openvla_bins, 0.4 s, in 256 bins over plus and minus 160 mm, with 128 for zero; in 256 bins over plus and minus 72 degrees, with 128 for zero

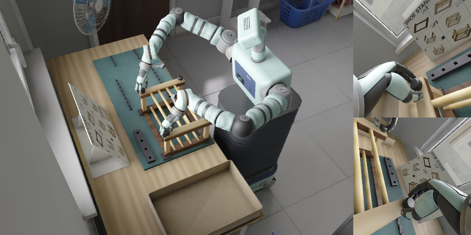R -175 -148 1802, -2 63 78, -53 65 -54, 32, tips 13 17 104, 18 62 106, 3 62 105. L -42 68 1624, -1 63 77, 73 -52 44, 32, tips 12 -17 104, 18 -62 105, 4 -62 105. Base. Camera 1489, 1 -64 -76

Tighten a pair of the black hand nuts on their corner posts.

128 127 129 128 83 75 105 128 127 128 128 128 128 128 128 128 127 127 128 129 84 76 103 128 128 128 128 128 128 128 128 128 128 128 128
